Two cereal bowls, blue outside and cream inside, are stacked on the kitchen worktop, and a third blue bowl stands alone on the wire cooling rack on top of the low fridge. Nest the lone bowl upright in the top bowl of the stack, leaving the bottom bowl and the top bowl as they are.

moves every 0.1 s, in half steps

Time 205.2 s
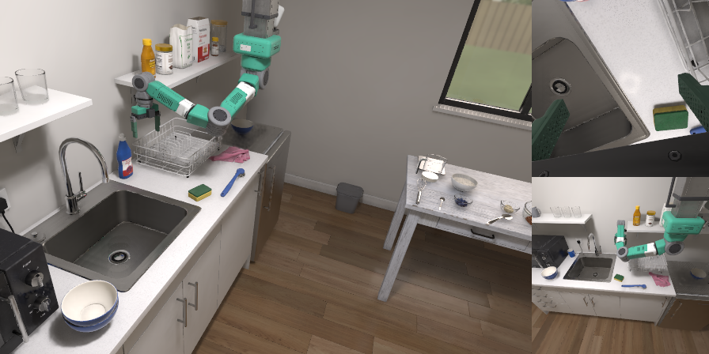C530 R388682630501600494559504581110e467654621

R500500500500500500491
R514506498504500502500
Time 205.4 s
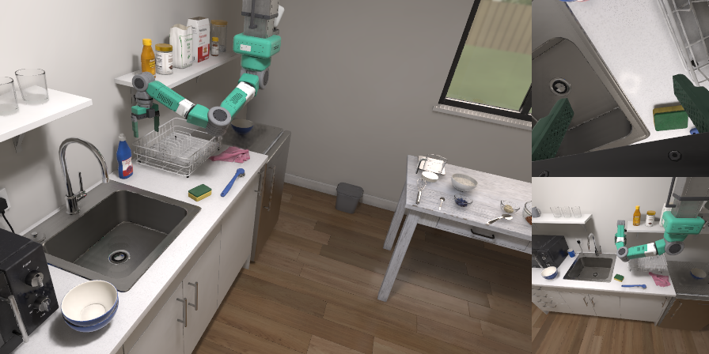C530 R388682630501600495559504581101e467654621

R534518496512498506492
R560528497520498510500
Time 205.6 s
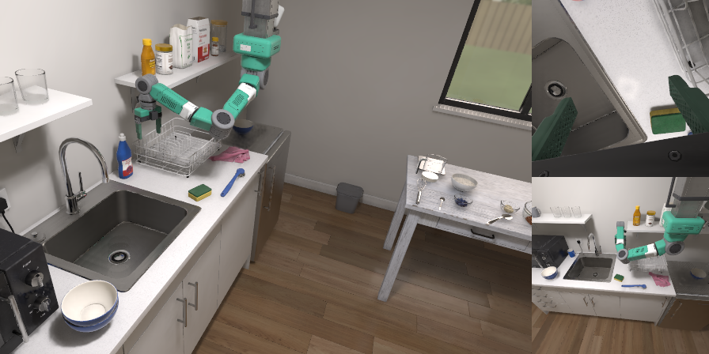C530 R392684630498600500558501582093e471657620

R576534503526496514492
R584536515530496516500e610568509
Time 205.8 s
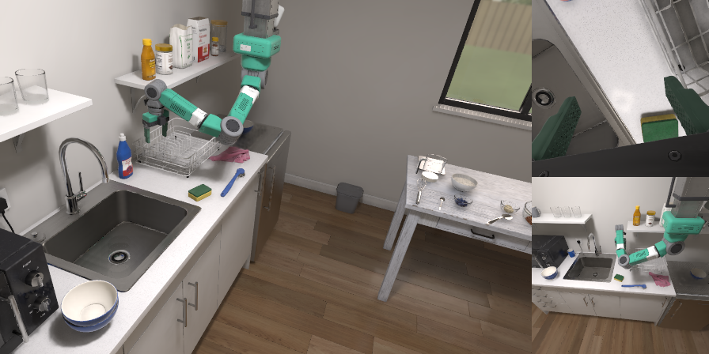C530 R400687630493599509557497582085e480664620

R586534527532496518491e618558512
R588532537532496518500e622552520
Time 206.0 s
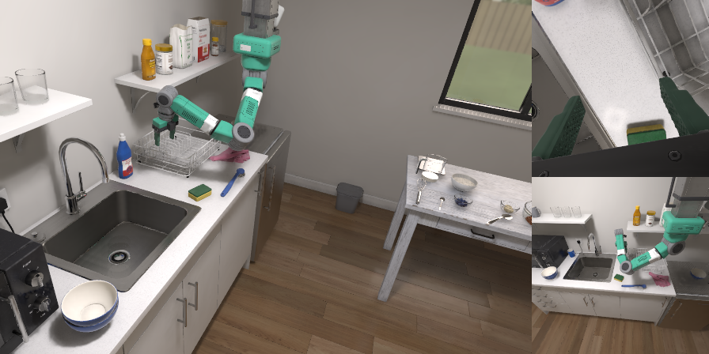C530 R409691633486597519556491582076e492670622

R589530547532496518491e624546528
R585526553532498518500e622538534
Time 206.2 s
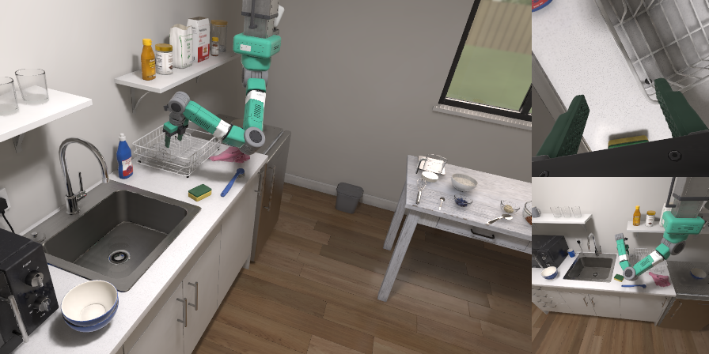C530 R418694638480593530556486582067e505675624

R579522555530498516492e613538547
R571518553528498514500e601534551
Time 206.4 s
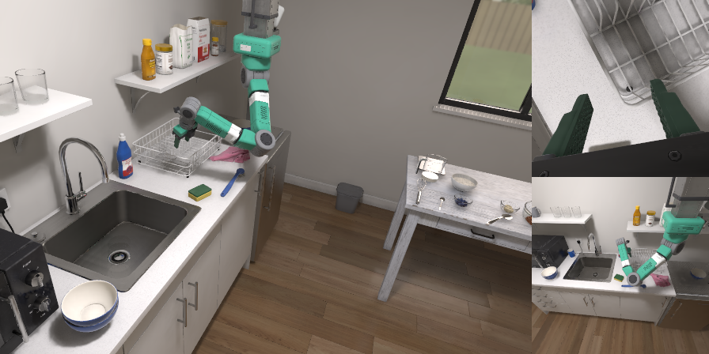C530 R426696644474589538556481581059e516679629

R561516549524498512491e589524549
R551514541520498510500e573522549
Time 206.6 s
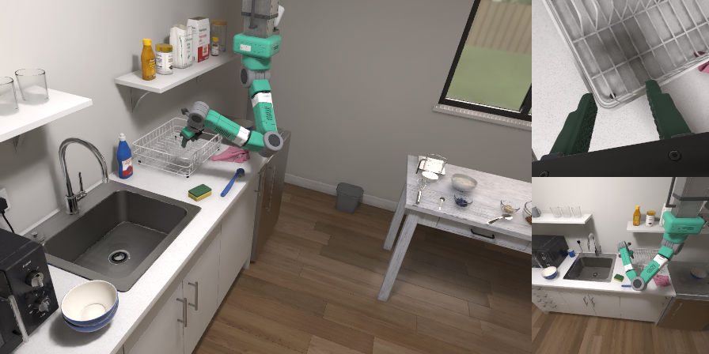C530 R431697648470584545556477580050e526682634

R540512533516498508500
R526508524512500506500
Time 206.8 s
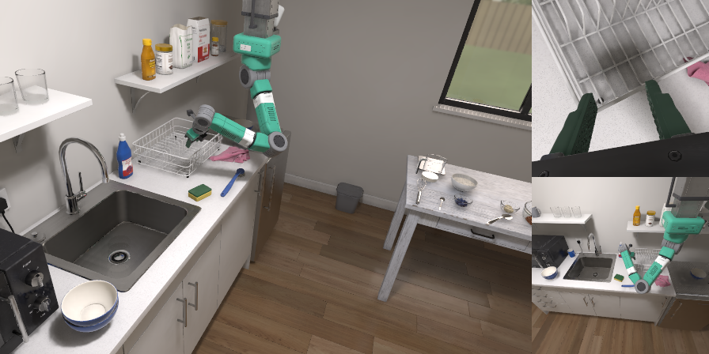C530 R435698652467581549556475579050e531684639

hold
hold
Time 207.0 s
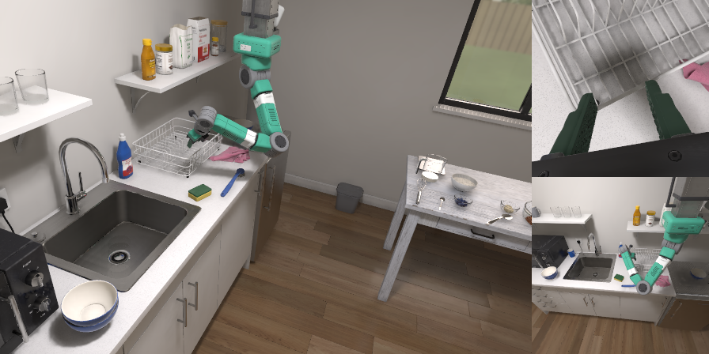C530 R436698652467580550557474578050e533686642

hold
hold
R500498500
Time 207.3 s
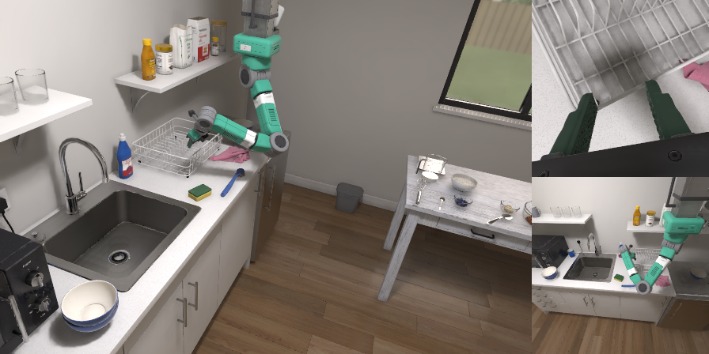C530 R436698652467580550557474578050e533685641

R500490500e502490500
R500474500e502474500
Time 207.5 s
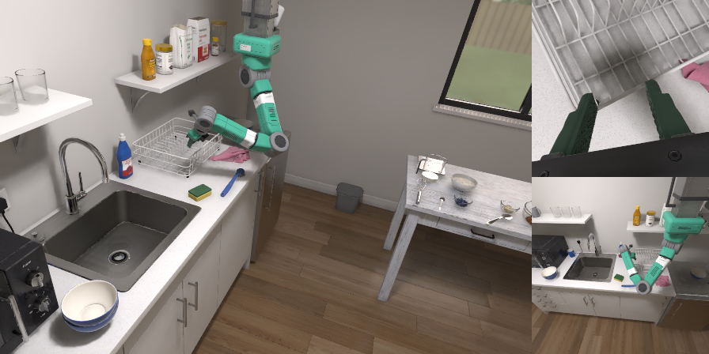C530 R436698652467580550557474578050e533685641

R500458500e500460500
R500446500e500452496
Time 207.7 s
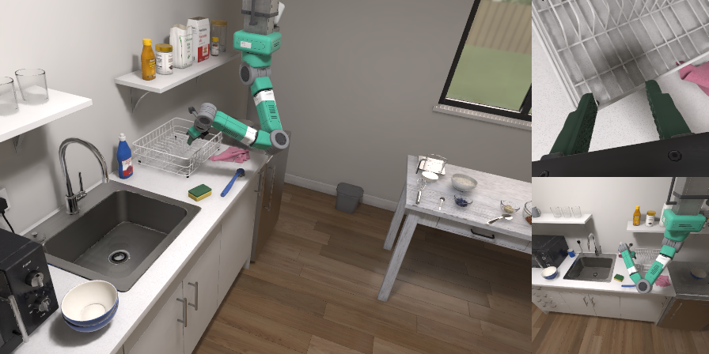C530 R436693652467580550557474578050e533681641

R500446500e500452496
R500452500e500454498
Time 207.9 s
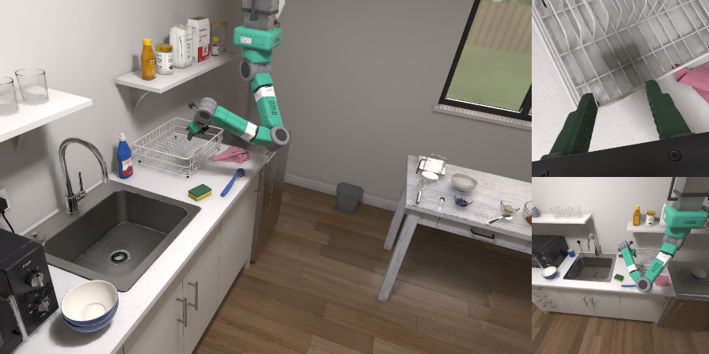C530 R436688652467580550557474578050e533676641

R500456500e500456500
R500456500e502456500
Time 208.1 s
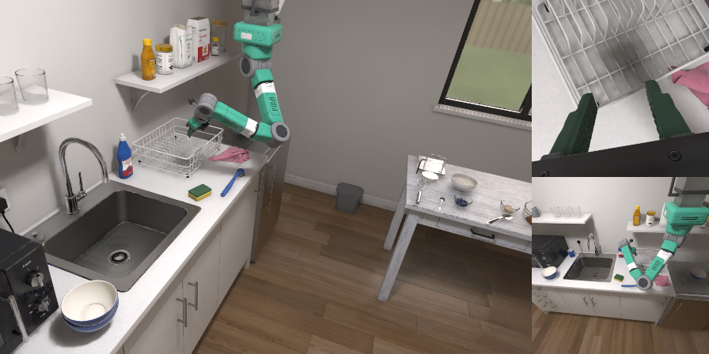C530 R436683652467580550557474578050e533671641

R500460500e502458504
R500474500e504466508
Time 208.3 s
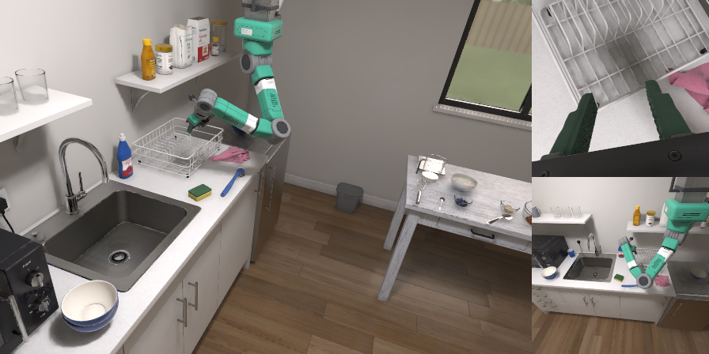C530 R436679652467580550557474578050e533667641

hold
hold
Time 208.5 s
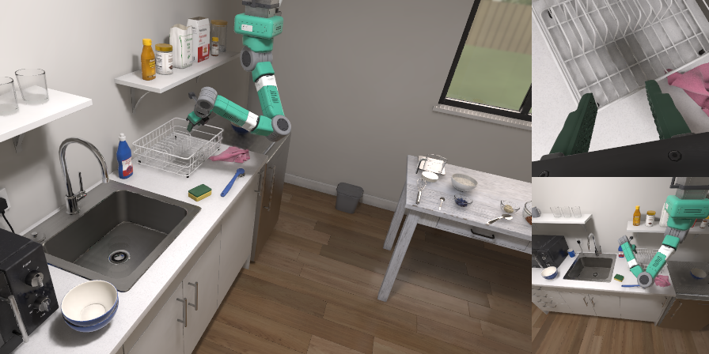C530 R436678652467580550557474578050e533664642

hold
hold
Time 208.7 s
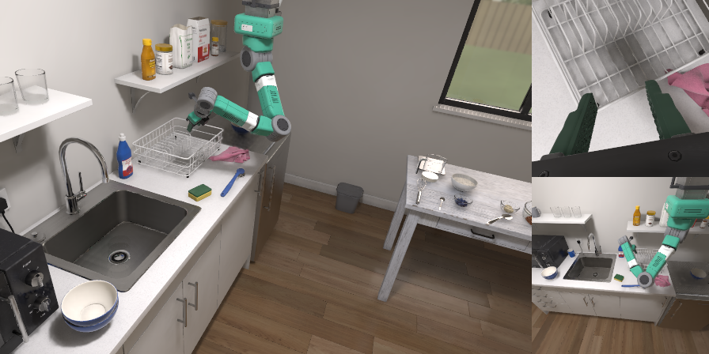C530 R436678652467580550557474578050e533665642

hold
B501500501
B507500503
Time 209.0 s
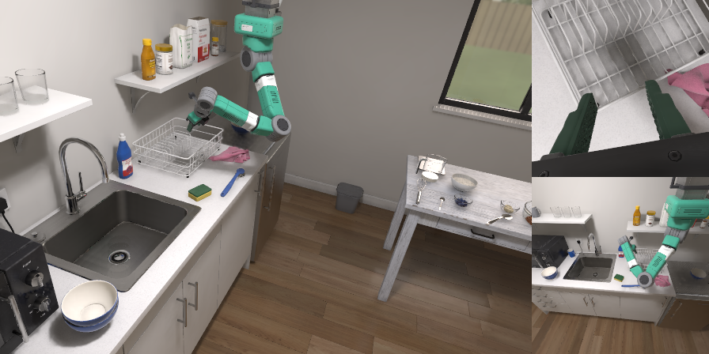C530 R436678652467580550557474578050e533665642

B516500507
B526500512
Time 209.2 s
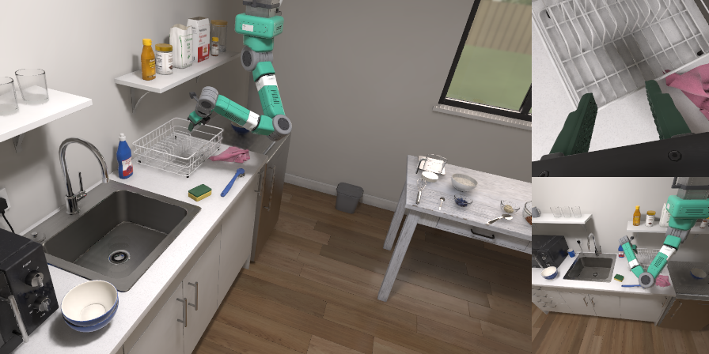C530 R437678655466580550556474579050e534664645

B536499517
B544499520
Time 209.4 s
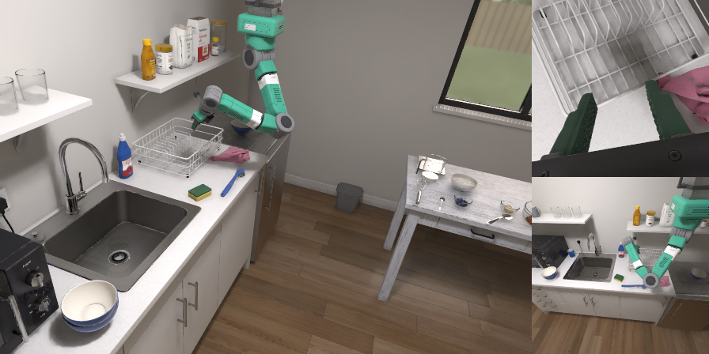C530 R441677660465580549554474580050e538664653

B550498523
B556496526
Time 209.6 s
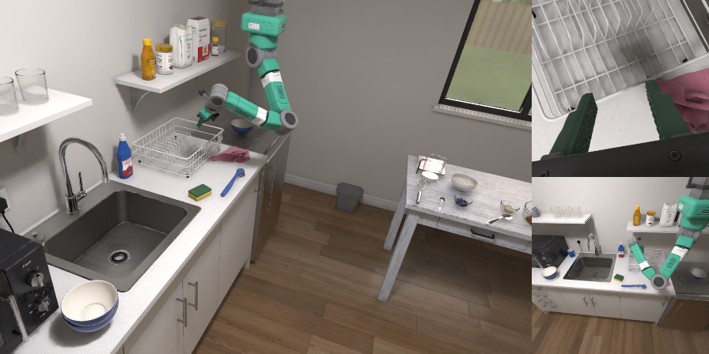C530 R446677668463580548551474582050e544664664

B561496529
B565494530
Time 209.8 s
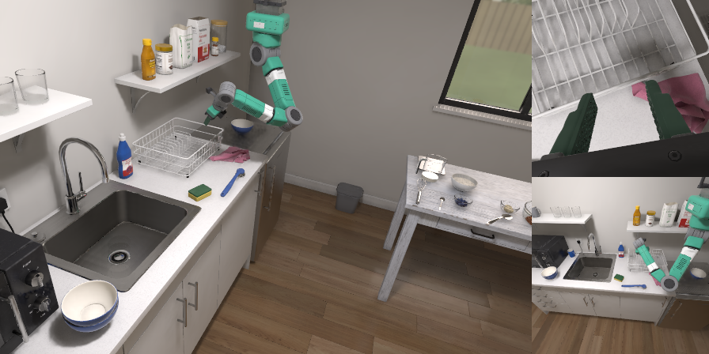C530 R453678678461580546548474584050e550664678

B567491531
B567490531
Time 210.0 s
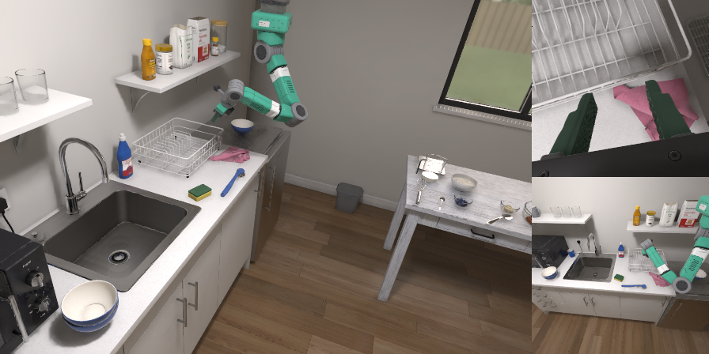C530 R460678689459580544543474586050e558664694

B567489531
B564488530
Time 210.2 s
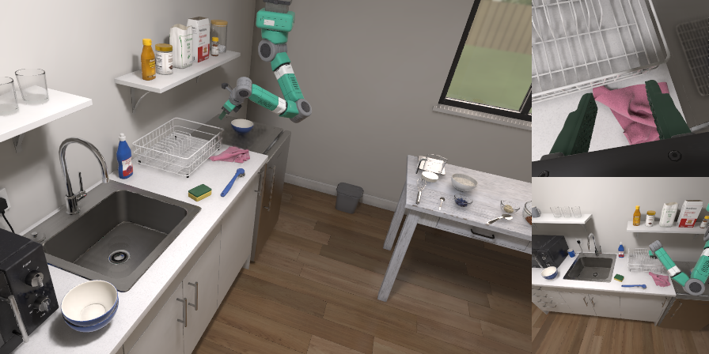C530 R468678701457580543539474588050e565664710

B560487529
B554487527
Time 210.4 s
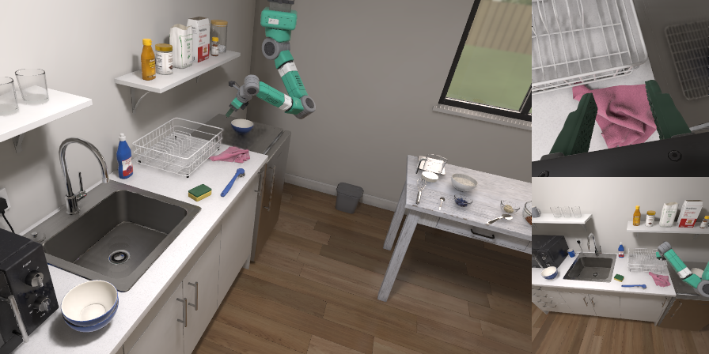C530 R475678712455580541535474590050e572665726

B548487523
B541488520
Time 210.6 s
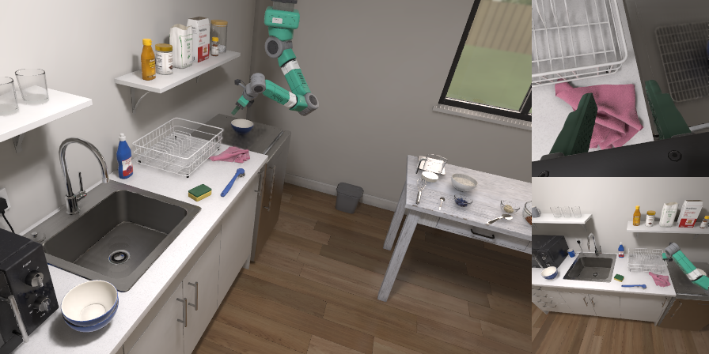C530 R481678721454580539532474591050e577665738

B533490516
B525492512
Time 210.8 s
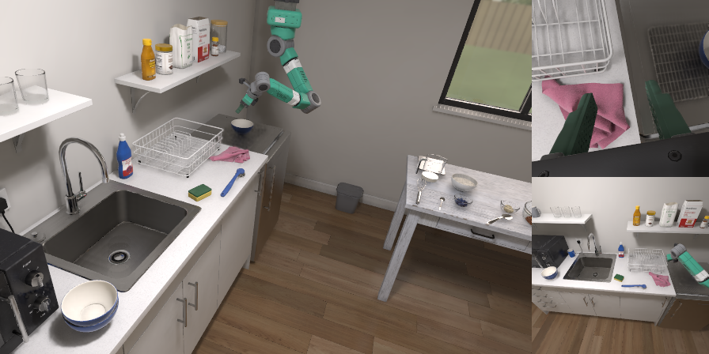C530 R485678727453580538529474592050e581665747

B516495508
B507498504
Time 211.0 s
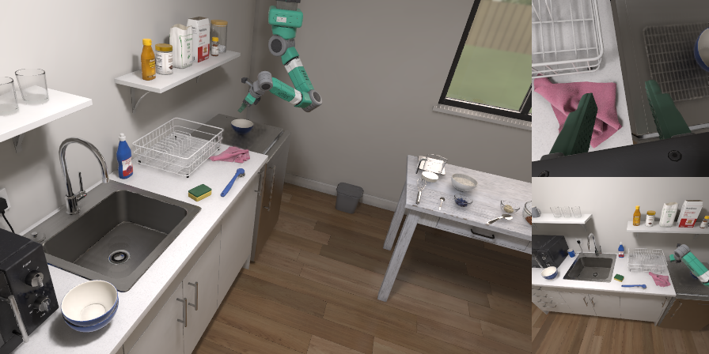C530 R487678730452580537528474592050e583665752

hold
hold
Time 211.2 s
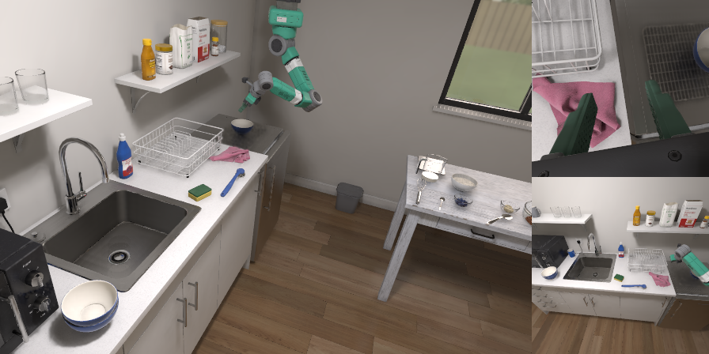C530 R488678731452580537528474592050e583665752

hold
hold
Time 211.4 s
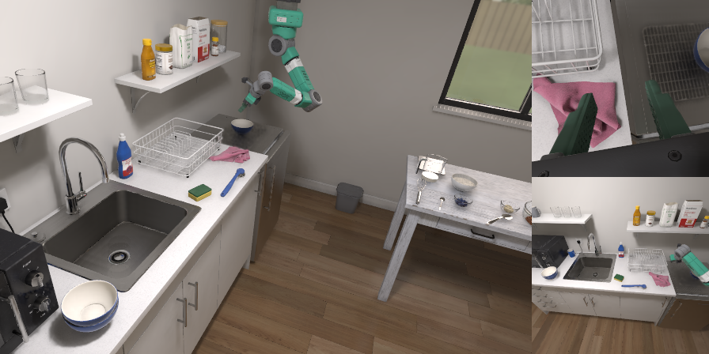C530 R488678730452580537528474592050e583665752

R504516522
R509534548
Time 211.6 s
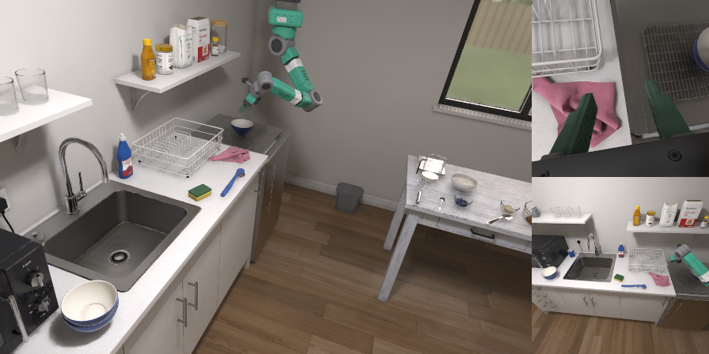C530 R488678731452580537528474592050e583665753

R515550572
R517558582
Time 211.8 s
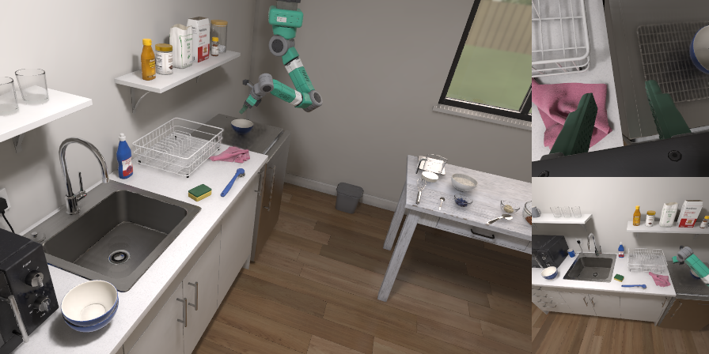C530 R489683738452580537528474592050e585668761

R519564590
R517564594
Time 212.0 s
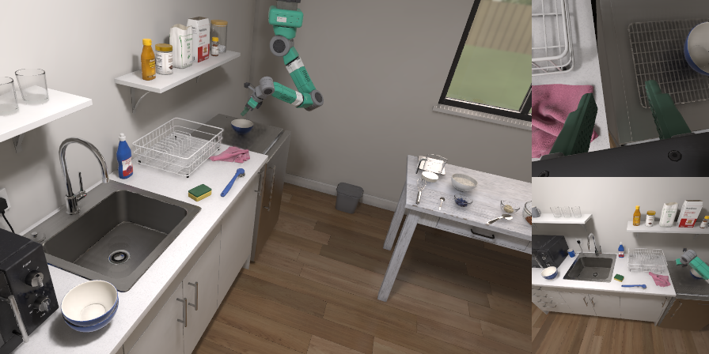C530 R491690747452580537528474593050e589669770

R519564592
R519564592
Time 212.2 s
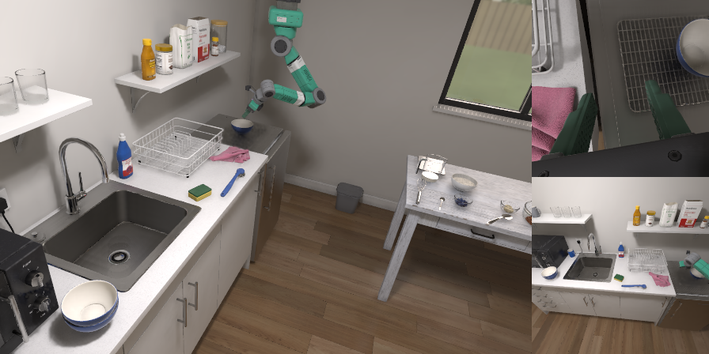C530 R493696757452580537528474593050e594668779

R521566592
R519564592500502500500
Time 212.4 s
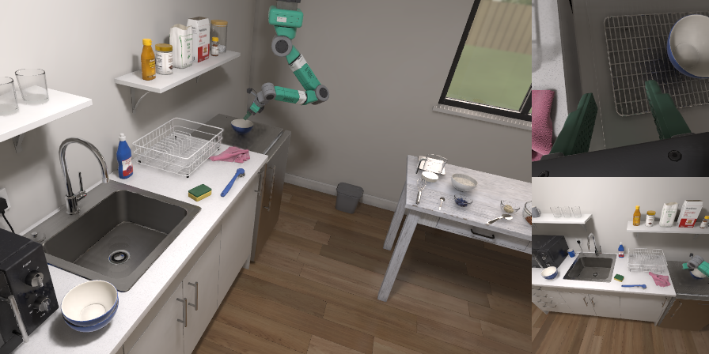C530 R494703766452580537528474593050e599664786

R519562590
R517560588
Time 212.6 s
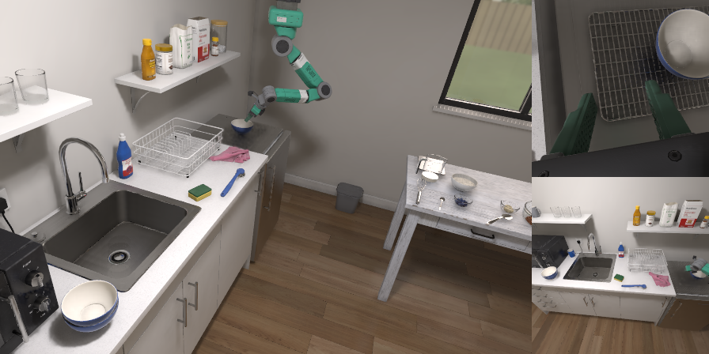C530 R496710775452580537529474592050e602660791

R517554578
R515546568e514480538
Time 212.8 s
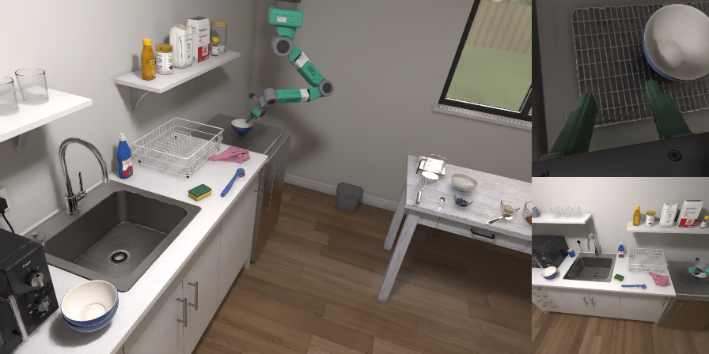C530 R498715784452580537529474592050e605657795

R513538554e510484530
R509530542e506490522
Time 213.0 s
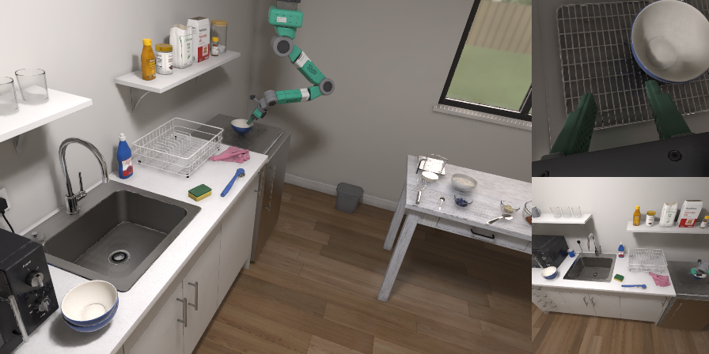C530 R499720790452580537528474592050e606656799

R504516524e502494510
Re500500504
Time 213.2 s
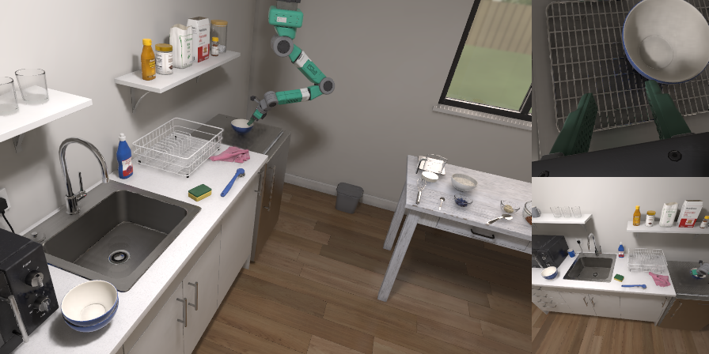C530 R500722793452580537529474592050e607655800

hold
hold
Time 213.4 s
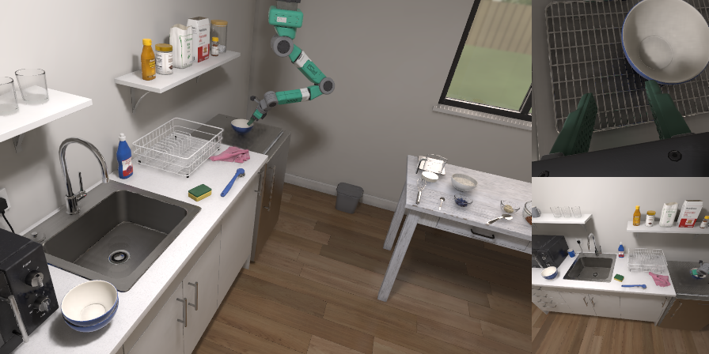C530 R500722793452580537529474592050e607655800

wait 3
R500500498
hold
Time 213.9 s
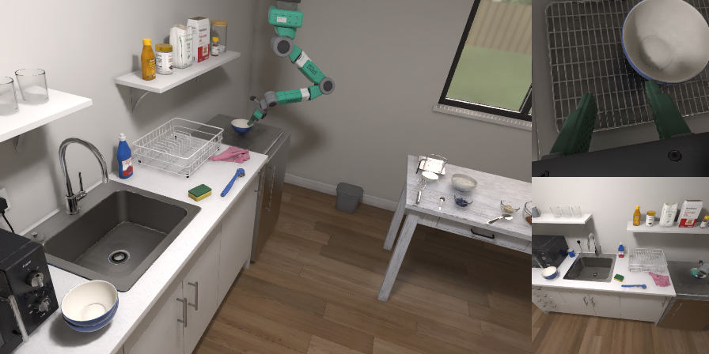C530 R500722792452580537529474592050e607655800

hold
hold
R482514514500500500496
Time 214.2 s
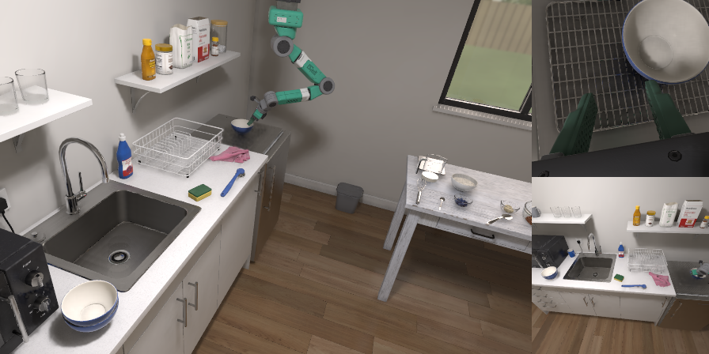C530 R500722792452580537529474592050e607655800

R462528528500500500492
R445540541
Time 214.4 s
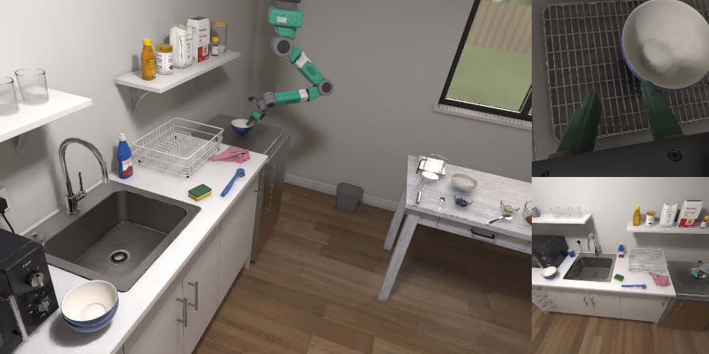C530 R496724795452580537529474592042e604658800

R443546545500500498496e452550507
R445552545e450548509
